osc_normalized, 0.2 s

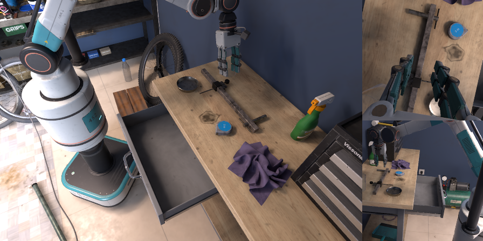R 737 241 314, 24 -24 -94, -71 -71 0, 46. Camera 783 -531 873, -21 61 -77, 95 32 -1

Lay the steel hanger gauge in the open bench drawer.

[-0.004, 0.000, -0.099, 0.000, 0.000, 0.000, 0.23]
